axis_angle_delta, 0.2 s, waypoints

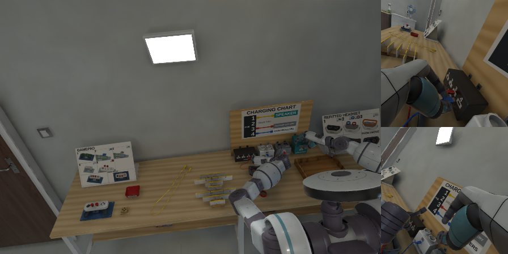R 821 -216 1053, 46 45 -76, 55 53 65, 9, tips 21 38 153, 24 79 155, 9 55 93. L 943 32 861, 78 5 -62, 2 -100 -7, 1, tips 23 -44 154, 24 -75 155, 9 -56 78. Base. Camera -429 481 2186, 82 0 -57, -9 -99 -12

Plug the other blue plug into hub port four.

right position: 0.0 0.0 0.0; gripper: 0.9; thumb: 0.0 0.0 0.0; index: 0.1 0.0 0.0; middle: 0.0 0.0 0.0
left position: 0.5 -0.1 -0.2; gripper: 0.0; thumb: 0.3 -2.3 -0.8; index: 0.3 2.2 -0.8; middle: 0.0 0.0 0.0
base: 0.0 0.0 0.0
